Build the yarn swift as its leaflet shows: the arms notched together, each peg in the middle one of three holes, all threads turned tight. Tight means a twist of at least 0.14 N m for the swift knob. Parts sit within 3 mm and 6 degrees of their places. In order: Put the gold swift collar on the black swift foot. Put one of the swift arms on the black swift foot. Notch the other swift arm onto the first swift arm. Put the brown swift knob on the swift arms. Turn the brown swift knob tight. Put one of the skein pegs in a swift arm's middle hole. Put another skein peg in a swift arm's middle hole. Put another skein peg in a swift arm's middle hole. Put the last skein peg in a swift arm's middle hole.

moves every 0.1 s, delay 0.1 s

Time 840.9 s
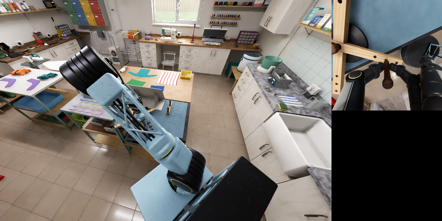C547 R443710402503600498574497433008t500483675i530602674m500514678r470600675e440547335

R500508500
R500507500
R500507500
R500507500
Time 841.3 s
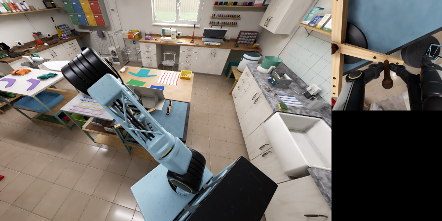C547 R443713402503600498574497433008t500483675i530602674m500514678r470600675e439549337

R500505500
hold
R501500500
hold
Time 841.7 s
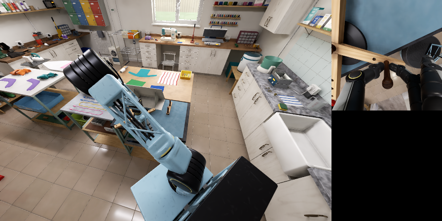C547 R443715402503600498574497433008t500483675i530602674m500514678r470600675e438550338

hold
hold
Rt500508497i500506497m500485494r500499500
Rt500503499i500502499m500494498
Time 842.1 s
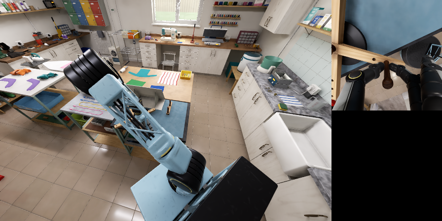C547 R443715402503600498574497433008t500483675i530602674m500514678r470600675e438550338

Rt500499500i500499500m500501500r500501500
Rr500501500
Rt500499500i500498501
Rt500499500m500500499
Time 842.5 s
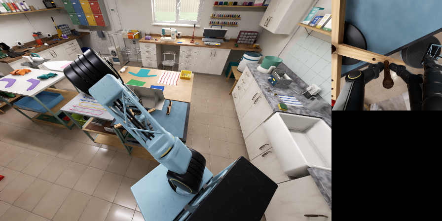C547 R443715402503600498574497433012t500481675i530602674m500516678r470600674e438550338

Rt500497500i500505498m500503500r500504497
Rt500493500i500508495m500507500r500509494
Rt500490500i500513491m500511500r500514491
Rt500491500i500508495m500510500r500516489
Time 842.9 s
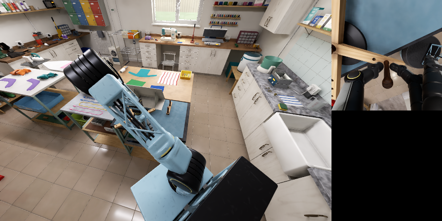C547 R443715402503600498574497433017t500479675i530607671m500519678r470603672e438550338

Ri500513490m500506500r500515489
Ri500508494
R500499500i500509492r500506495
R500490500i500506494r500503497
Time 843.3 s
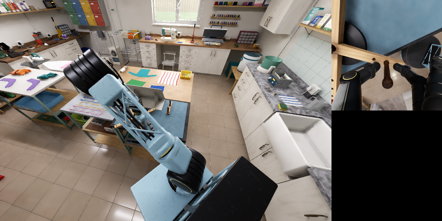C547 R443715402503600498574497433035t500470676i530618663m500528678r470621660e438550338

R500478500r500502498
R500463500i500503497
R502454501499501499500i500502499r500501499
R512459508499504499500
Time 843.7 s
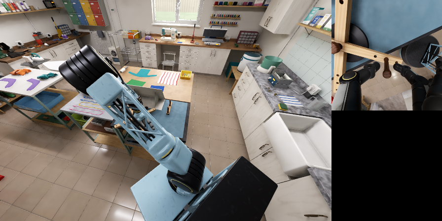C547 R443707402503600498574497433035t500470676i530624657m500528678r470624657e441545333

R526471518499507499500
R537486526499509500500
R543498530499509500500
R545504531499509499500
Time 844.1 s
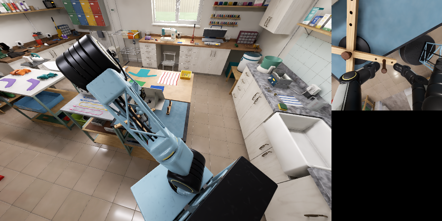C547 R452693408503600497568496427035t500470676i530625657m500528678r470624657e447540331

R545504531499509499500
R545503532500509500500
R546504532500509500500
R544504535500509499500
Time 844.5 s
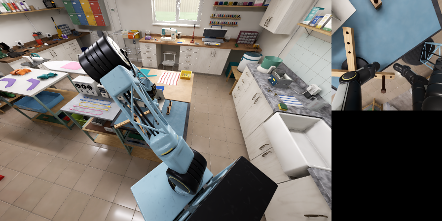C547 R471695422503600495558494419035t500470676i530625657m500528678r470624657e451544345

R541505537500509499500
R537505540500509500500
R535505542500509500500
R532506545500509500500
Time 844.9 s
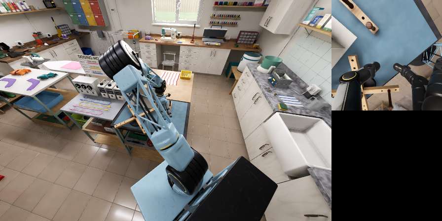C547 R488697437503600494547493412035t500470676i530625657m500528678r470624657e456551360

R529507545500508500500
R524517539500506500500
R518531530
R510543517
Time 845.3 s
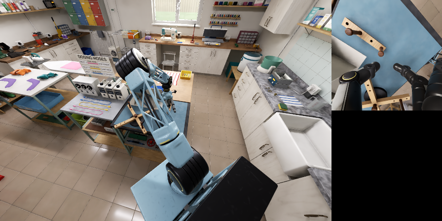C547 R501701456502600492536492407035t500470676i530625657m500528678r470624657e461563376

R503549506
R499543500
R499532499
R499517499
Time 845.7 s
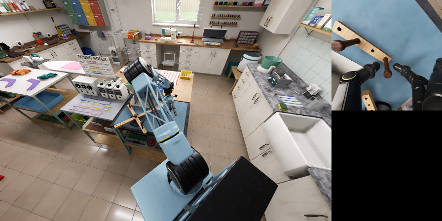C547 R503720460502600492536492407035t500470676i530625657m500528678r470624657e464576386

R499507499
hold
hold
hold
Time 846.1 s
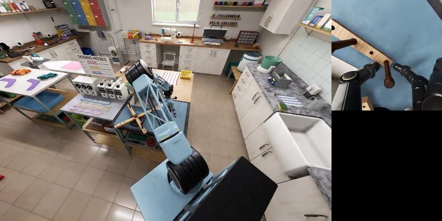C547 R503725460502600493536493407035t500470676i530625657m500528678r470624657e464578387

R499501500t500502500m500498500
Rt500504500m500496500
Rm500496500
Rt500504500m500496500
Rt500504500m500496500
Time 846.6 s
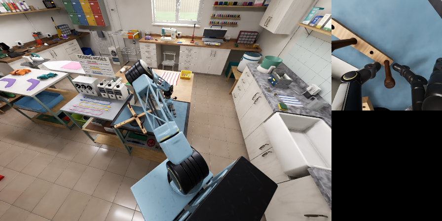C547 R503725460502600493536493407030t500472675i530625657m500525678r470624657e463579387

Rt500504500m500496500
Rt500504500m500496500
Rt500504500m500496500
Rt500504500m500496500
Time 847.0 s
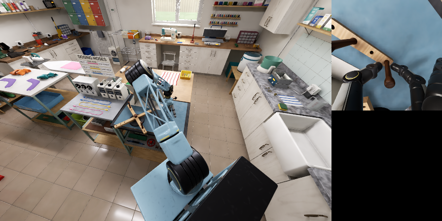C547 R503725460502600493536493407021t500477675i530625657m500521678r470624657e463579387

Rt500504500m500496500
Rt500504500m500496500
Rt500504500m500496500
Rt500499500m500499500
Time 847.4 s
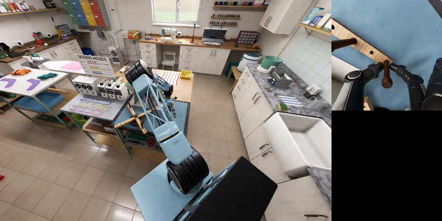C547 R503725460502600493536493407013t500481675i530625657m500517678r470624657e463579387

R500499500t500503499i500499501m500493497r500498502
R500493500t500507497i500495504m500487494r500494505e496498497
R500487500t500511496i500491508m500483493r500493506
R500484500m500485494r500492506
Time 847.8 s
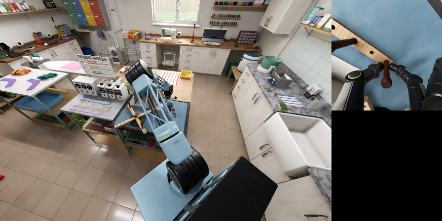C547 R503724460502600493536493407010t500481675i530623658m500515677r470623659e463578386

R501485500i500492506m500485494r500492506
R501491500t500510496i500492506r500492506
R500496500i500492506r500492505
R499499499i500492505r500492505
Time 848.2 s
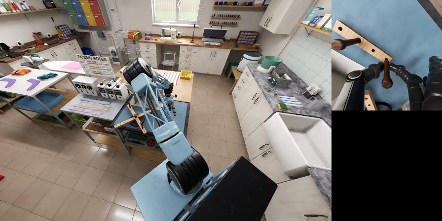C547 R503718460502600493536493407009t500482675i530613667m500514677r470613666e462575385

Ri500496502r500492505
Rr500492505
R500500500i500496502r500492504
R500498500i500494504r500493504
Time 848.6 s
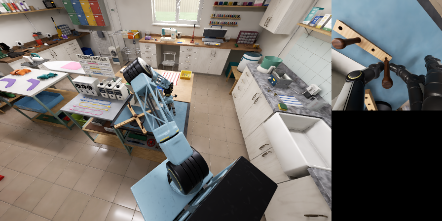C547 R503718460502600493536493407009t500482675i530606671m500514677r470603672e462575384

R499488496
R495477490i500496502r500496502
R486474479501498500500i500500499r500498501
R475479473501494500500
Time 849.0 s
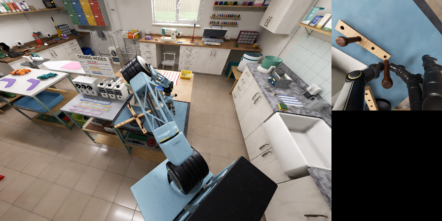C547 R502713458502600493536493407009t500482675i530600675m500514677r470597676e462571381

R463486482502484500500i500498501r500499500
R455492497503477501500i500495502
R451495507502483501500
R448495509
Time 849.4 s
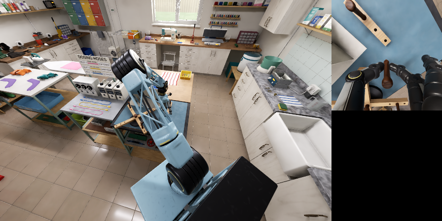C547 R488707452502600497554497416009t500483675i530598675m500514677r470594676e457561371

R448496508
R449496508
R454500508
R460505507
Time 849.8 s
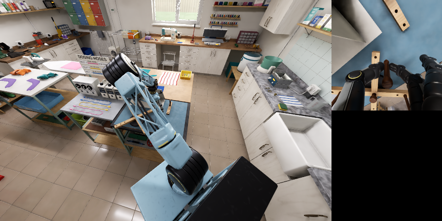C547 R466705455502600498559497419009t500483675i530595676m500514677r470594676e449564366

R474511505
R488514502
R497511501
hold
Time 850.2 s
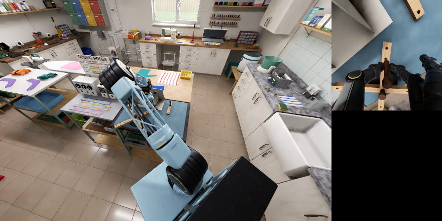C547 R454709457502600498559497419009t500483675i530595676m500514677r470594676e443570366

hold
hold
hold
hold
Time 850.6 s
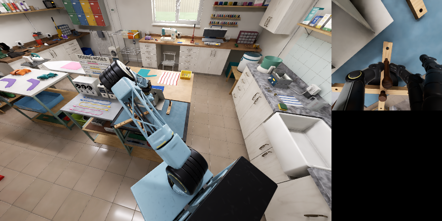C547 R454710457502600498559497419009t500483675i530595676m500514677r470594676e443570367

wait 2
R500501499
R499503499500500499500
R499505499
R500507500
R501508500
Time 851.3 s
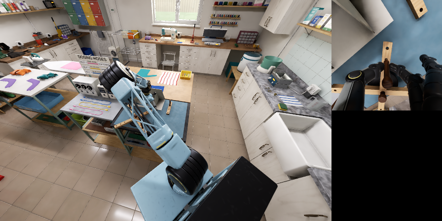C547 R454711457503600498559497419009t500483675i530595676m500514677r470594676e443571367

R501509500
R500509500
R500508501
R500505501
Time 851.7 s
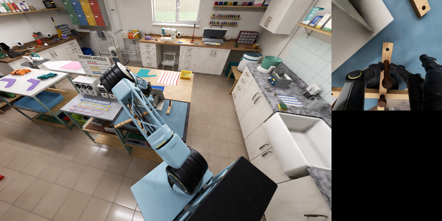C547 R454715457503600498559497419009t500483675i530595676m500514677r470594676e442573368

hold
hold
hold
Rt500505498m500492497
Rt500499500m500499500
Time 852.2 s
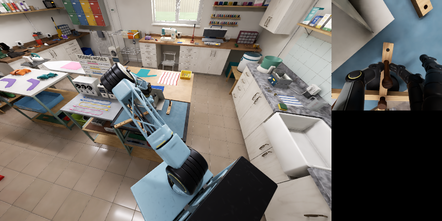C547 R454716457503600498559497419009t500483675i530595676m500514677r470594676e442574369

Rm500501500
hold
Rt500499500m500501500
hold
Rt500495500i500502499m500505500r500502499
Rt500490500i500515492m500510500r500515492
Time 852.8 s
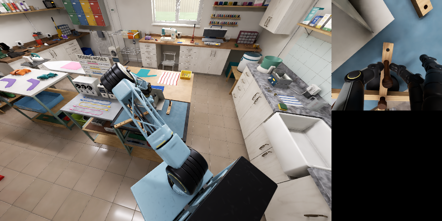C547 R454716457503600498559497419013t500480675i530595676m500517678r470594676e442574369

Rt500490500i500517491m500511500r500520489
Ri500516490r500520488
Ri500515489r500515489
Ri500512490r500511491
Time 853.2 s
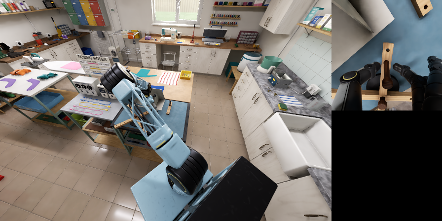C547 R454716457503600498559497419034t500471675i530613666m500527678r470615665e442574369

R500494499i500509493
R500483499i500505496r500504496
R500469500r500502498
R500457500
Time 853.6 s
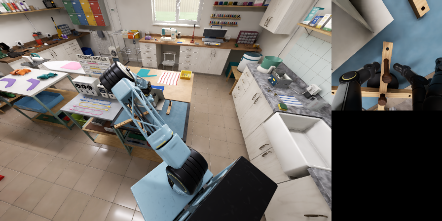C547 R454712457502600498559497419035t500470675i530624657m500528678r470623658e443572367

R507452500
R516452500e510475487
R528458501499502500500
R537466501499505500500
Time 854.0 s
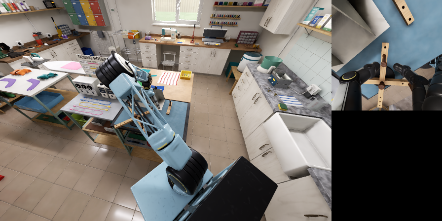C547 R458692457502600498558497419035t500470675i530624657m500528678r470624657e446561361

R543471501499508499500
R546472501498511499500
R546474502498513500500
R546476504498514500500
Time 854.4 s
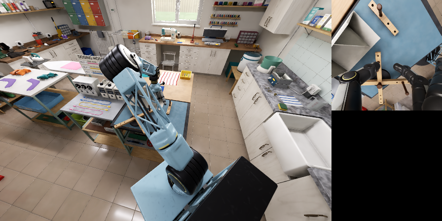C547 R476679457502600497547496412035t500470675i530624657m500528678r470624657e453554361

R548483509498514499500
R546494517498514499500
R541509525498511499500
R533523530499505500500
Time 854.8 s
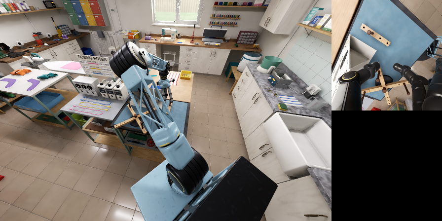C547 R496674463502600494528493404035t500470675i530624657m500528678r470624657e461553366

R523533532
R517537533
R513540533
R512541533
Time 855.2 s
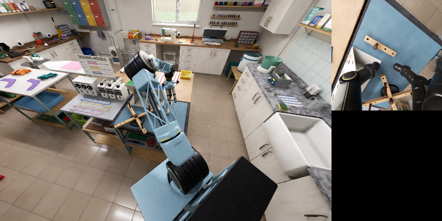C547 R505688476502600492526492404035t500470675i530624657m500528678r470624657e467567382

R510543528
R506547519e506537522
R502551510
R500551504
